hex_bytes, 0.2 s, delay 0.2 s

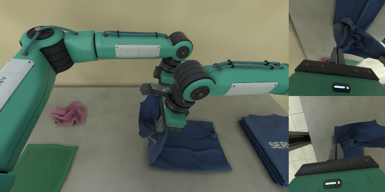R 53 385 226, -26 97 0, -1 0 100, 3. L 57 387 399, -25 97 -1, 0 -1 -100, 3. Base. Head 0 46. Camera 1475, 0 72 69, 100 0 0

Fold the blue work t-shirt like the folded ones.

80D805804800800800F827F57FB801800800800FA6800800800800800
